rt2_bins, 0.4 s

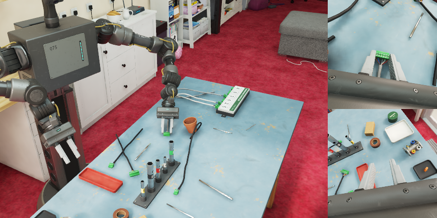R 564 -301 200, 71 0 -71, 0 -100 0, 33. L 536 236 18, 48 -62 -62, -79 -61 0, 30. Base. Camera 1446 -748 966, -59 62 -52, 74 68 -2

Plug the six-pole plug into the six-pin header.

0 128 128 128 128 128 128 179 124 133 154 132 131 128 255 128 128 128
